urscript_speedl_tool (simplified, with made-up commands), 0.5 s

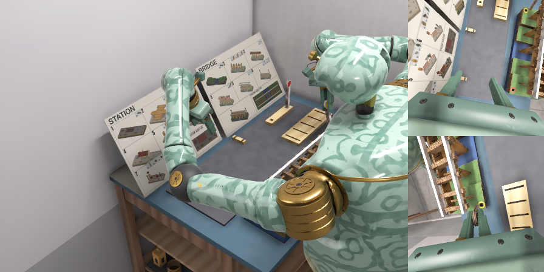R 370 860 1320, 5 94 -33, -70 27 66, 11. L -43 803 1159, 29 91 31, 73 0 -68, 62. Base. Camera 1037, -3 59 81, 100 5 0

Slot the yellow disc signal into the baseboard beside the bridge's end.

right: speedl(in_tool([-0.003, 0.013, 0.007, 0.03, 0.00, 0.01]), a=5)
right: rq_move(239)
left: speedl(in_tool([0.000, 0.000, 0.000, 0.00, 0.00, 0.00]), a=5)
left: rq_move(111)
set_base([0.000, 0.000, 0.000])
